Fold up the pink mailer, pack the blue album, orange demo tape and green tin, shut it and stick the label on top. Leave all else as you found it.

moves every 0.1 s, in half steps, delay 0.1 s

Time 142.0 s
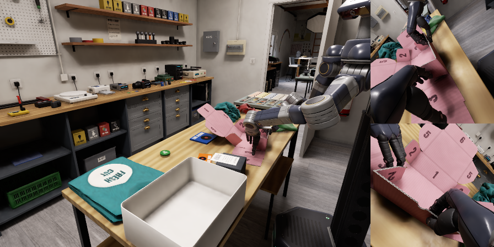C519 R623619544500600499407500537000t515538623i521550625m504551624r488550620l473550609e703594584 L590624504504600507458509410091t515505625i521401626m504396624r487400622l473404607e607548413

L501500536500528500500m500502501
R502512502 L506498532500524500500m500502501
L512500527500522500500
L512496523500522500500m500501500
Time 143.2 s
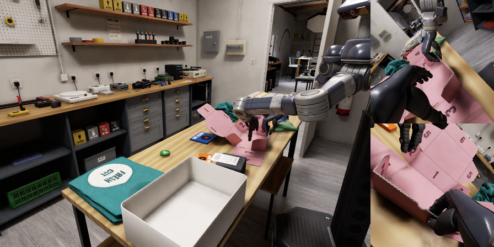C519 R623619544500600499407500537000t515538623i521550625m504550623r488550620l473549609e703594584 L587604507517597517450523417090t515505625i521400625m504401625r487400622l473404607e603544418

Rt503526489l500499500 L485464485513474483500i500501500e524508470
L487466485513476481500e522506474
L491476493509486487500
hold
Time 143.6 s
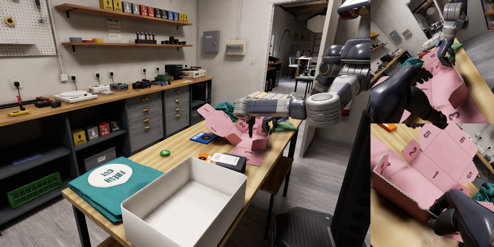C519 R623619544500600499407500538000t515538623i521550625m504550623r488550620l473549609e703594584 L583596504525592529470537412089t515505625i521401625m504401625r487400622l473404606e608546411

L500500502
hold
hold
Lt514492502i501493498m500497500
Lt544467496i502483494m500484499r499492498l499496498
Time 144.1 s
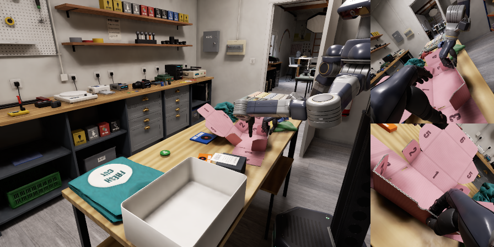C519 R623619544500600499407500537000t515538623i521550625m504550623r488550620l473549609e703594584 L583596504526592530470537412089t515505625i521401625m504401625r487400622l473404606e608546411

Lt558438480i504466481m500470494r498479494l495489494
Lt541419460i504467479m501455480r497470488l492483489
Rm500496498r500499500 Lt498420453i504474478m501464479r496467481l489478483
Lt483449468m501481487r497480486l491482484
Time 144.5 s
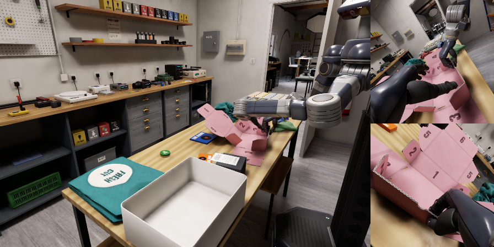C519 R623619544500600499407500537000t515538623i521550625m504550623r488550620l473549609e703594584 L583596504526592530470537412064t576449608i525369610m504369619r486380616l469396603e608546411

Lt483475483i501493492m500492493r498490492l495489489
Lt492492494i500496495r499493493
L500504504t495497499i500496495l499497496
L488530527503500488500t497499500m500499499
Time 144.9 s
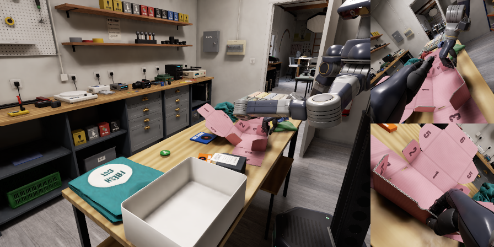C519 R623619544500600499407500537000t515538623i521550625m504550623r488550621l473549609e703594584 L583596504526592530470537412030t559397574i527356597m505348603r482358601l462382591e608546411

L476560552504504476500i500501501l499498498
R500514504 L470572562506506471500l499496495
L470570562506504473500e472560616
Rt504528487i499486494 L478566552504502478500e484556615
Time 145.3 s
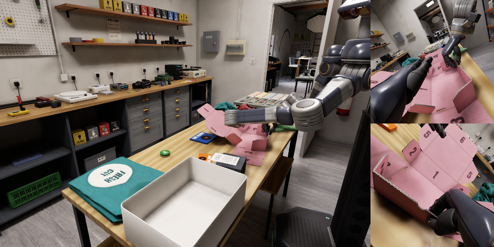C519 R623619544500600499407500537000t515538624i521550625m504550623r488550621l473549609e703594584 L579606513540586532474544414029t556396574i527356597m504347602r482355597l461380589e602555426

L485564537503502482500
R504512502 L491558521501502490500
R502512502 L497550508
Ri497484492r501498499 L504534500
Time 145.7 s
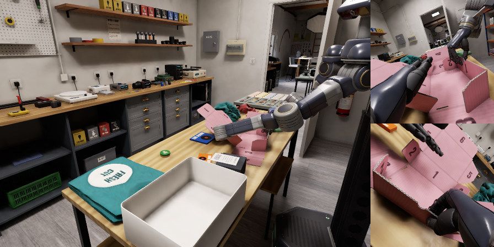C519 R623619544500600499407500537000t515539623i523551625m504551624r488550621l473549609e703593584 L576620522553578533478550416029t556396574i527357597m504347602r482355597l461380588e600564450

L512512495500502500500e508514499
L518498493500504500500e507510485
R502512502 L520496493498506500500e509506481
L522496492498506500500e505504480
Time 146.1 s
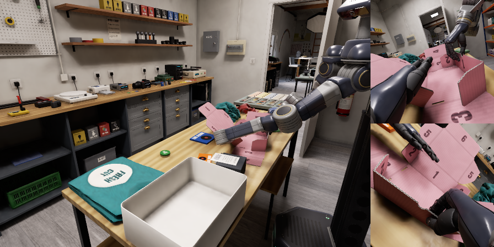C519 R623619544500600499407500537000t515539623i520551625m504551624r488550621l473549609e703594584 L578624521553578533477550417029t556396574i527357597m504347602r482355597l461380588e602566451

L522498494500506500500
L520498495500506500500
L522500494500504500500l499497496
L524502494500504500500
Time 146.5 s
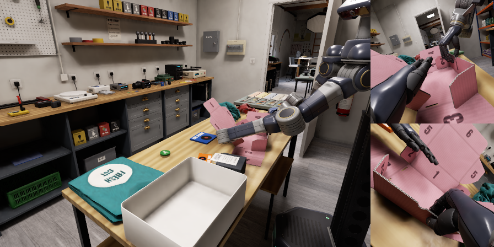C519 R623619544500600499407500537000t515539623i520551625m504551624r488550621l473549609e703594584 L583623520555578530473550417029t556396574i527357597m504347602r482355597l461380588e603567447

L522504494500504500500l499497495
L522504494500504500500
L524506494l499497495
L524508496498502498500l499498495
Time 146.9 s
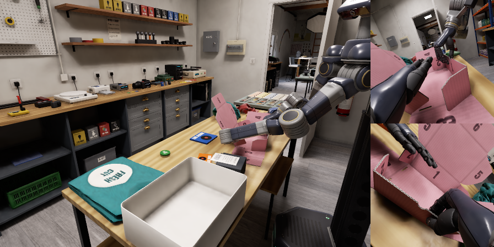C519 R623619544500600499407500537000t515539623i520551625m504551624r488550621l473549609e703594584 L587623518555579529471550419029t556396574i527357597m504347602r482355597l460378587e605569443

L522510496l499498495
L522512496l499499496
L522512496l499499495
L522514498l500500497
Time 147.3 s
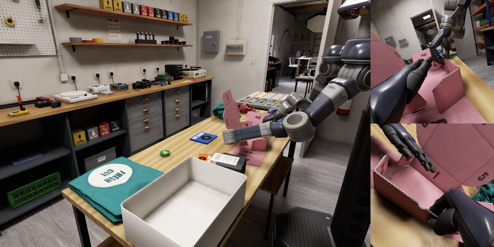C519 R623619544500600499407500537000t515539623i520551625m504551624r488550621l473549609e703594584 L591624517554579528470550419029t556396574i527357597m504347602r482355597l460376584e607571439

L520516499l500499497e506504496
L520516499
L518518497
L514518499498498500500l500500501
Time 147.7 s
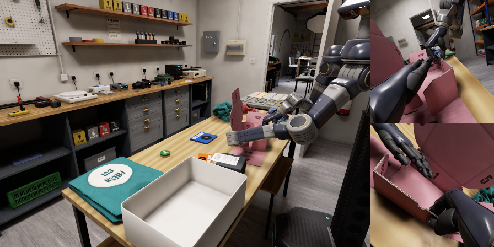C519 R623619544500600499407500537000t515539623i520551625m504551624r488550621l473549609e703594584 L595626517554579529469550419029t556396574i527357597m504347602r482355597l460375580e609572436

R500514502 L504516504500494506500
L498516506503490510500l499501502
L496514506503490512500l499501503
L499514508503492508500
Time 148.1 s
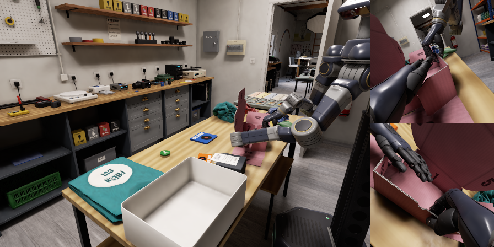C519 R623619544500600499407500537000t515539623i520551625m504551624r488550621l472549609e703594584 L597628517547582533469550419029t556396574i527357597m504347602r482355597l460375581e613574432

L501512510500494504500l500501503
L501512510500496502500l500500501
L503514510500498500500l500502502
L503516508l500502503
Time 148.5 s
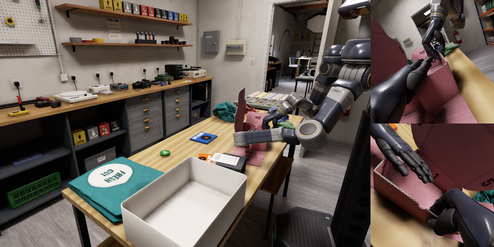C519 R623619544500600499407500537000t515539623i520551625m504551624r488550621l472549609e703594584 L596629519540584537469550419029t556396574i527357597m504347602r482355597l460375583e615576430

L502514504498498498500t499500500l500503503
Rt503526488m501494497r500499499
L504514500l500501501
Lt501500500l500501501
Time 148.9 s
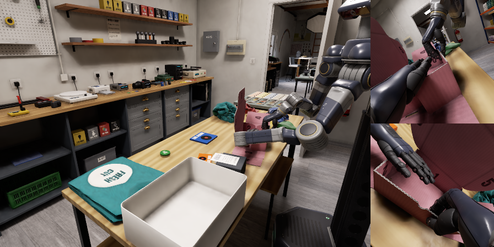C519 R623619544500600499407500537000t515539623i520551625m504551624r488551620l472549609e703594584 L596629520538584537470550419029t554396574i527357597m504347602r482355597l460378586e616576431

R500498500500500500500 Lt502500500
R500496500 Ll500501501
R500498500500502500500t502514495i500491496m500497498r500499500
Rt501500500i500499500m500499500r500499500 Lt501501501
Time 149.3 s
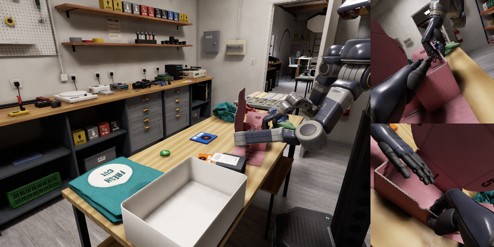C519 R623618544500600499407501537000t515539623i520551625m504551624r488551620l472549610e703594584 L596629520538585537469550419029t556396574i527357597m504347602r482355597l460378586e616577430

Rt500498500i500501500m500501500r500501500l500501500
Rt500497500i499502500m500502500r500503500l500502500
Rt500497499i499503499m500504499r500505500l501502499 Ll500499500
Rt500493500i500511500m500509500r500509500l500510500
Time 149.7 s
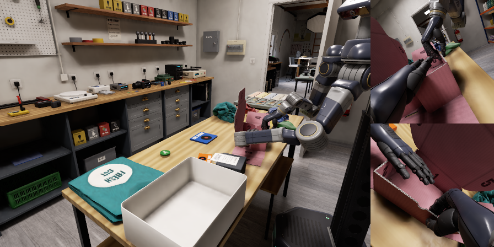C519 R623618544500600499407501538002t515536623i520554625m504553624r488553621l472551610e703594583 L596629520538585537470550419029t556396575i527357597m504347602r482355597l460378586e616577430

Rt500489501i500516500m500514501r500514501l499517500 Ll499500500
Ri501513500m500512501r500513501 Ll499500500
Rm500508501l500508500 Ll499499499
Rl501507500 Lt500500499
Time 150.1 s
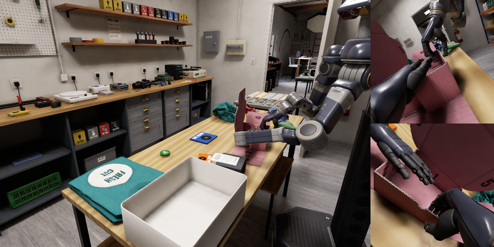C519 R623618544500600499407501538027t515526624i520568625m504567625r488568622l472567609e703594583 L596629520538585537470550419029t556396575i527357597m504347602r482355597l460376585e616577430

Ll500501501
Lt500500499
Lt500499500
Lt502500500l499500500
